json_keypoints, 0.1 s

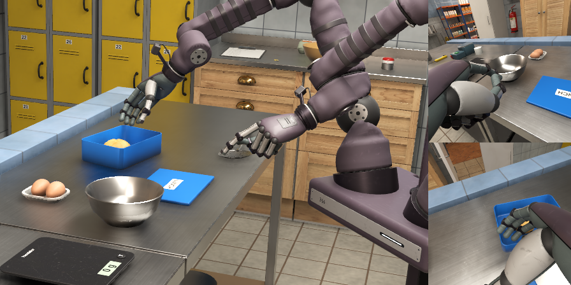R 574 -492 163, 57 22 -79, 8 -97 -22, 90, tips 15 -10 140, 21 94 141, 4 94 140, -13 96 136, -28 98 121. L 404 -161 135, 28 -42 -86, -96 -12 -25, 0, tips 34 -88 106, 30 -118 140, 6 -31 67, -9 -29 61, -21 -31 56. Camera 1284 1218 649, -47 -84 -28, -88 48 5
{"right": {"points": [506.2, -519.1, 257.5, 570.1, -438.9, 174.5, 578.8, -545.6, 150.6], "thumb": [15.2, -10.3, 139.5], "index": [21.1, 94.4, 140.8], "middle": [4.0, 94.3, 140.4], "ring": [-12.5, 95.5, 135.6], "little": [-27.6, 97.8, 120.8]}, "left": {"points": [370.1, -110.1, 238.6, 394.0, -162.0, 132.7, 413.2, -159.6, 137.7], "thumb": [34.4, -88.3, 105.7], "index": [29.6, -117.5, 140.0], "middle": [5.8, -31.4, 67.3], "ring": [-8.7, -29.5, 60.9], "little": [-21.4, -30.7, 56.4]}}

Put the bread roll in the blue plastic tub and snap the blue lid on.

{"right": {"points": [517.8, -494.1, 219.8, 564.8, -397.6, 143.0, 594.9, -499.0, 112.8], "thumb": [15.1, -10.5, 139.5], "middle": [3.9, 95.2, 140.2], "little": [-27.5, 98.1, 120.7]}, "left": {"points": [361.4, -177.6, 206.1, 375.6, -208.2, 90.5, 395.1, -208.4, 94.6], "index": [29.6, -117.6, 140.0], "middle": [5.8, -31.9, 66.7], "ring": [-8.7, -29.5, 60.8], "little": [-21.3, -30.7, 56.4]}}
